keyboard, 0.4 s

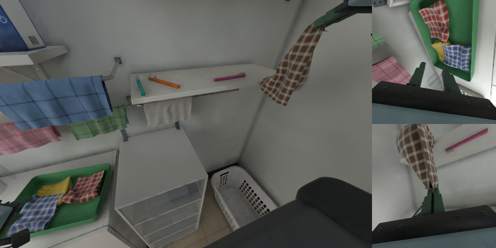R 337 -15 393, 0 42 91, -100 0 0, 3. L -499 428 143, -37 63 69, -35 59 -73, 41. Base. Head -20 37. Camera 1406, 0 61 80, 100 0 0

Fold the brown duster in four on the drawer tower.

R> a39 f14 s12 k1 q2 x3 L> d22 r12 w16 e9 j6
